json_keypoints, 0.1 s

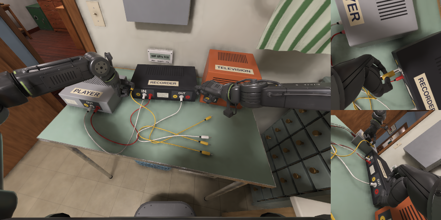R 527 -153 138, 37 20 -91, 59 71 40, 13, tips 15 21 91, 14 58 91, 5 37 62, -8 34 55, -18 33 50. L 597 150 121, 31 -80 -52, 0 -55 84, 2, tips 15 -28 90, 16 -48 92, 6 -38 53, -8 -34 48, -18 -35 44. Base. Head 0 50. Camera 129 -1 528, 64 0 -77, 0 -100 0
{"right": {"points": [482.0, -176.7, 246.3, 517.0, -164.7, 131.0, 536.5, -141.2, 144.1], "thumb": [14.5, 21.4, 90.7], "index": [14.4, 57.6, 91.3], "middle": [4.8, 36.9, 62.2], "ring": [-8.0, 33.6, 55.1], "little": [-17.8, 32.9, 49.9]}, "left": {"points": [559.6, 245.2, 183.4, 597.0, 143.7, 130.2, 597.1, 155.7, 111.9], "thumb": [14.7, -28.3, 90.1], "index": [15.8, -47.6, 91.6], "middle": [5.6, -38.0, 52.8], "ring": [-8.3, -34.2, 47.9], "little": [-18.3, -34.5, 43.5]}, "base": [0.0, 0.0, 0.000], "head": [-0.002, 0.873]}

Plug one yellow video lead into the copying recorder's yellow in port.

{"right": {"points": [503.6, -134.0, 243.0, 544.3, -123.4, 129.4, 562.7, -99.3, 143.1], "thumb": [14.8, 21.2, 90.7], "index": [14.4, 57.5, 91.3], "middle": [4.7, 37.0, 62.4], "ring": [-8.1, 33.5, 54.5], "little": [-17.5, 33.0, 49.2]}, "left": {"points": [554.7, 245.1, 168.8, 592.1, 144.1, 114.9, 592.1, 155.1, 98.1], "thumb": [16.5, -43.8, 81.6], "index": [18.8, -32.8, 82.8], "middle": [5.6, -38.0, 52.7], "ring": [-8.3, -34.3, 47.7], "little": [-17.7, -33.8, 44.1]}, "base": [0.1, 0.0, 0.000], "head": [0.000, 0.872]}
